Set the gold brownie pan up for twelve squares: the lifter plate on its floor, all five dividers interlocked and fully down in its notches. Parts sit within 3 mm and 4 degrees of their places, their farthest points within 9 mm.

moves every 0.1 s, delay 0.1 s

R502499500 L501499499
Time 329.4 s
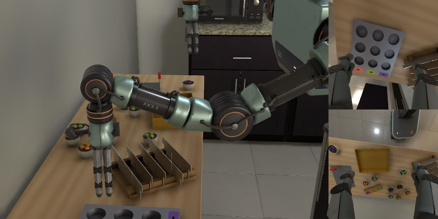C525 R522606617500600500508500400126t500425646i512574647m488574647e587534663 L461640460500600500492500600126t500575645i512426647m488426647e537606466

R502499499
R502500498499500500500
R502501496497500500500
R501501493495499500500
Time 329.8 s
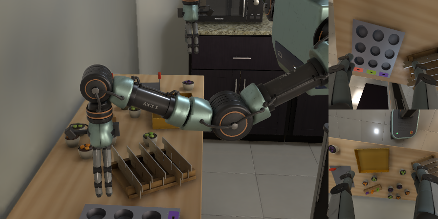C525 R522606617500600499508499400126t500425646i512574647m488574647e587534663 L461640460500600500492500600126t500575645i512426647m488426647e537605466

R501502490494499500500 L502499500
R501503487492499499500
R501504484490499499500
R500503481488499500500
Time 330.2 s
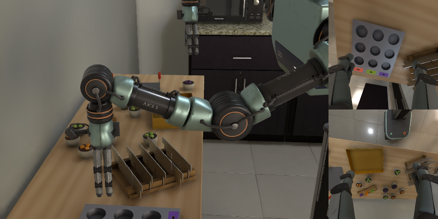C525 R522608611501599487510486401126t500425646i512574647m488574647e586537664 L462640460500600500492500600126t500575645i512426647m488426647e537606466

R500503479486499500500
R499502477484499500500
R498501475483500500500
R497500472480500500500
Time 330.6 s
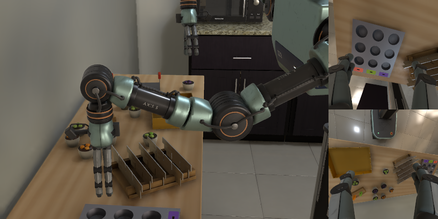C525 R521609602502595468511468406126t500425646i512574647m488574647e585543666 L461640460500600500492500600126t500575645i512426647m488426647e537606466

R497497471479500500500
R495495471478501501500
R493492470476502501500
R491490472475504501500
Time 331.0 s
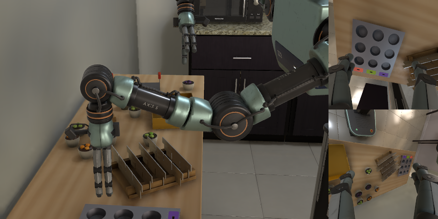C525 R517607588500578437510437423126t500425646i512574647m488574647e584555668 L461640460500600500492500600126t500575645i512426647m488426647e537606466

R490487474474505501500
R487484475473506502500e502542503
R484482480473508502500e501536500
R482481484472510501500e502537499
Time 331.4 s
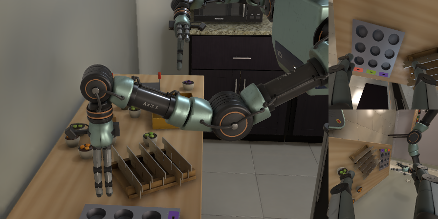C525 R511600577492548413506413452126t500425646i512574647m488574647e584570669 L461640460500600500492500600126t500575645i512426647m488426647e537606466

R479481489472512501500
R476481495472514500500
R473483501472516499500
R470487508472518498500
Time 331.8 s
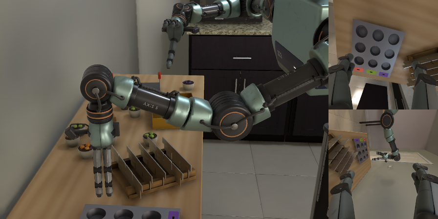C525 R499592575474510404500401490126t500425646i512574647m488574647e586586667 L461640460500600500492500600126t500575645i512426647m488426647e537606466

R469493514473519496500
R468499520473521494500
R469507524475522492500
R469517529476523489500
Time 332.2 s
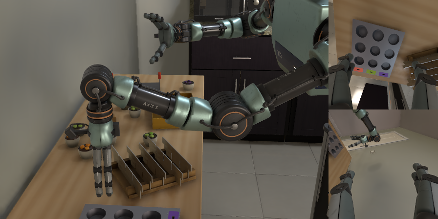C525 R484591583447478418495404529126t500425646i512574647m488574647e590605661 L461640460500600500492500600126t500575645i512426647m488426647e537606466

R471527530478523487500
R474536529481524487500
R479540521488523488500
R483542513496524488500
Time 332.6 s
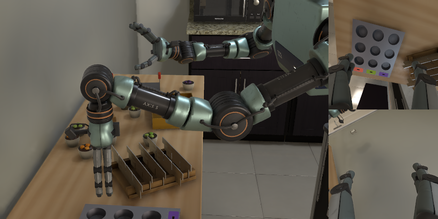C525 R472605596419472448493417555126t500425646i512574647m488574647e596622649 L461640460500600500492500600126t500575645i512426647m488426647e537606466

R488538504505523490500
R492532499512522491500
R495526498516520491500
R498523500517519490500
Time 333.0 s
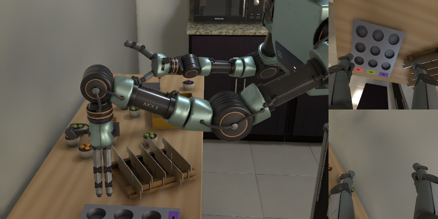C525 R467620597404489474498411545126t500425646i512574647m488574647e599635633 L462640460500600500492500600126t500575645i512426647m488426647e537606466

R502523501517519488500
R505522502516518487500
R507521503515516485500
R508521502512514483500
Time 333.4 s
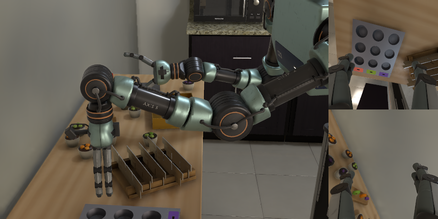C525 R468630599401510500490404525126t500425646i512574647m488574647e601643616 L462640460500600500492500600126t500575645i512426647m488426647e537606466

R506521500507511480500
R500521495500507479500
R493521487493502478500
R486519476487497478500
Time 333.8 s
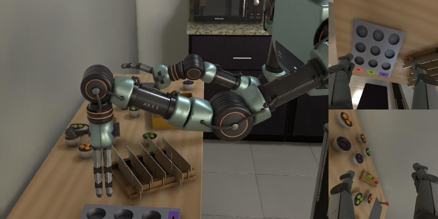C525 R468639598407535511468408523126t500425646i512574647m488574647e598646605 L462640459500600500492500600126t500575645i512426647m488426647e537606466

R484512467483493478500
R485504460481489478500
R490496456482486479500
R496489456484483481500
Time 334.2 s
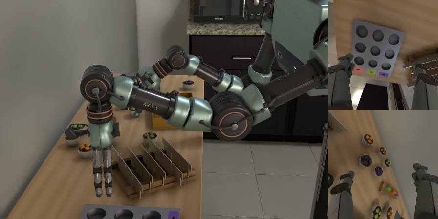C525 R461644580425565484435434538126t500425646i512574647m488574647e575644598 L461640459500600500492500600126t500575645i512426647m488426647e537606466

R502481457486481482500
R507475458488479483500
R510473461492477485500
R512476465496473488500
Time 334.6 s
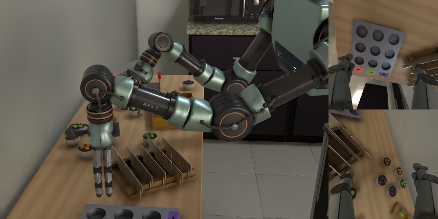C525 R463637563448574457414456527126t500425646i512574647m488574647e562639596 L461640460500600500492500600126t500575645i512426647m488426647e537606466

R510486471502472493500
R506498478506474498500
R503506484508477502500
R502511487509480503500
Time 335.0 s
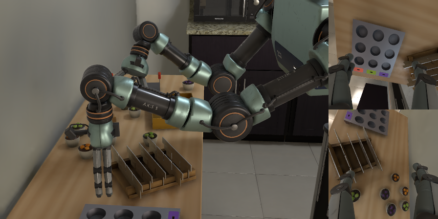C525 R467634551475580446408463487126t500425646i512574647m488574647e548630588 L461640459500600500492500600126t500575645i512426647m488426647e537606466

R502513488509481503500
R502513489508483503500
R502512490507484503500
R503511490507484503500
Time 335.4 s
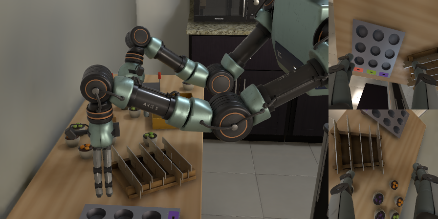C525 R467639547484585450415462462126t500425646i512574647m488574647e546628583 L461640459500600500492500600126t500575645i512426647m488426647e537606466

R504510491506485503500
R505510491505485503500
R505508492505486502500
R505507491505487501500
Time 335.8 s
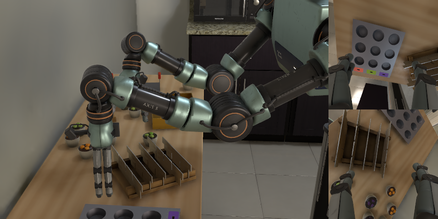C525 R469644542493589455429464439126t500425646i512574647m488574647e545626577 L461640459500600500492500600126t500575645i512426647m488426647e537606466

R504506492504488501500
R505505493503489501500
R505505494503490501500
R504504495503492501500
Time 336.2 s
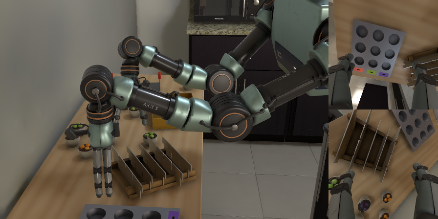C525 R470647539499591459441466427126t500425646i512574647m488574647e544624573 L461640459500600500492500600126t500575645i512426647m488426647e537606466

R504503496502493501500
R504502497502494501500
R503501497501495501500
R502500498501496500500
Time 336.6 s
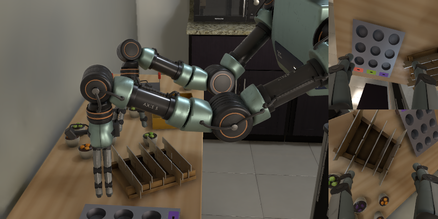C525 R471648538501592462448468421126t500425646i512574647m488574647e544624571 L461640459500600500492500600126t500575645i512426647m488426647e537606466

R502500499
hold
hold
hold
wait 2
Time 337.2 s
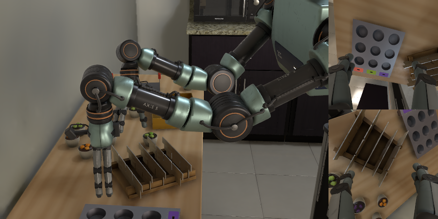C525 R472648537502593462450468420126t500425646i512574647m488574647e544623570 L461640459500600500492500600126t500575645i512426647m488426647e537606466

R502498501
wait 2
R502499500t500501500i500499500m500499500 L501499502500501501500t500499500i500501500m500501500
Rt500509500i500491500m500491500 L498501507499503503500t500491500i500509500m500509500
Rt500512500i500488500m500488500 L494503514499507506500t500488500i500512500m500512500
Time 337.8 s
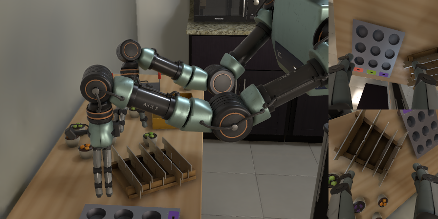C525 R472648537502593462450468420126t500426646i512573647m488573647e544624570 L461640460499600500493500600126t500574646i512427647m488427647e538607467

Rt500511500i500489500m500489500 L490505522498512511500t500489500i500511500m500511500
Rt500508499i500490499m500490499 L486508529497516514500t500492500i500511500m500511500
Rt500506500i500489500m500489500 L484509533497518516500t500494500i500511500m500511500
Rt500506500i500489500m500489500 L483509534497519517500t500494500i500511500m500511500
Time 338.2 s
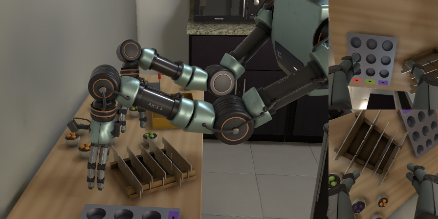C525 R472648537502593462450469420100t500440646i512557647m488557647e544624570 L455643470483599498511504599101t500560646i512442647m488442647e542613474

Rt500506500i500488500m500488500 L483510533497519517500t500494500i500511500m500511500
Rt500507500i500489500m500489500 L484509531497518516500t500493500i500511500m500511500
R501499500500499501500t500508500i500489500m500489500 L488507523498514512500t500492500i500511500m500511500
Rt500509500i500488500m500488500 L493504515498509508500t500492500i500511500m500511500
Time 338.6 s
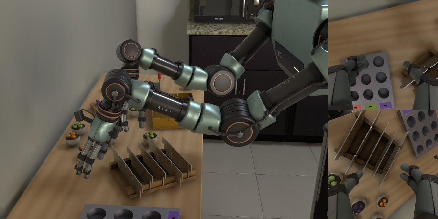C525 R472648537502593462450468420079t500447646i512544647m488544647e544624570 L448647483461592502535513593080t500553646i512456647m488456647e547619482

Rt500509500i500488500m500488500 L497502507499504504500t500491500i500512500m500512500
Rt500509500i500488500m500488500 L500500502t500491500i500512500m500512500
Rt500508500i500488500m500488500 Lt500491500i500512500m500512500
R501499500t500511500i500494500m500494500 Lt500489500i500507500m500507500
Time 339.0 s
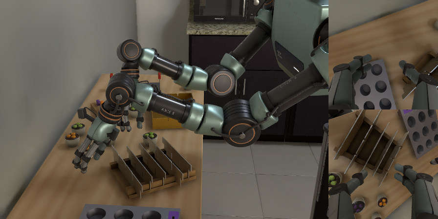C525 R472648537502593462451468419054t500458646i512530647m488530647e544624570 L446648486457590503539516591055t500542646i512470647m488470647e548619483

Rt500512500i500494500m500494500 Lt500488500i500506500m500506500
Rt500512500 Lt500487500i500504500m500504500
Rt500503499i500496499m500496499 L502498500t500496499i500504499m500504499
Rt500513496i500489497m500489497 L503497500t500487496i500512497m500512497
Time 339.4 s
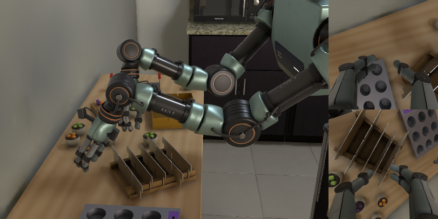C525 R472648537502593462451468419036t500470646i512523647m488523647e544624570 L446648486457590503539516591036t500530646i512476647m488476647e548619483

Rt500503499i500498499m500498499 Lt500495499i500503499m500503499
Rt500512497i500493498m500493498 Lt500487497i500507498m500507498
Rt500499502i500505502m500505502 Lt500502501i500495501m500495501
hold
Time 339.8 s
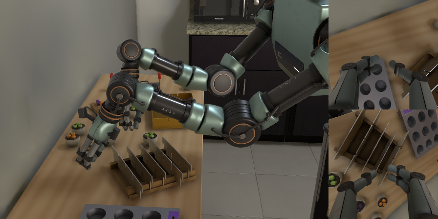C525 R472648537502593462451468419019t500480643i512516645m488516645e544624570 L446648486457590503539516591017t500518643i512484645m488484645e548620483

Lt500505502 B501500498
Ri500502500m500502500 L501499500 B504500492
B508499482
B512498473
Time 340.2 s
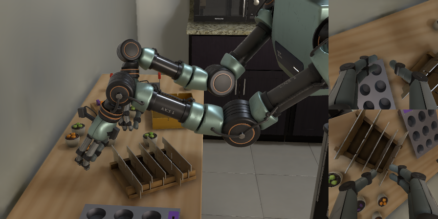C525 R471648539501593462449468420027t500477646i512521647m488521647e544624572 L445648488457590504541516590027t500523645i512479646m488479646e545620485

L499500501500501500500 B516497464
B519497455
L501499501 B523496447
B526496438
